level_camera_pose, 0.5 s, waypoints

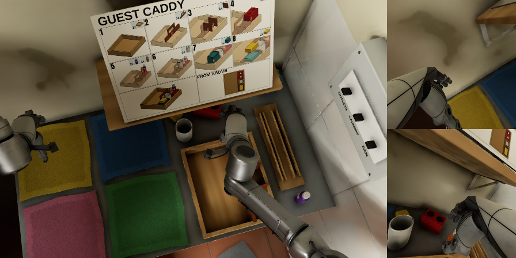R 103 1083 401, -17 94 28, 17 -25 95, 55, tips 13 15 134, 25 86 135, 7 86 135, -12 87 131. L -429 983 324, 0 100 0, 32 0 -95, 104, tips 9 10 133, 25 -112 135, 6 -113 135, -11 -113 131. Base. Camera 2083, 1 94 34, 100 -1 0
R526771350483594528517475595055t500500500i500500500m500500500r500500500 L393746331500600500532500405104t500500500i500500500m500500500r500500500 B500500500

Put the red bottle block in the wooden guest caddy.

R516780360484592535520468593063t500496500i500504500m500504500r501504500
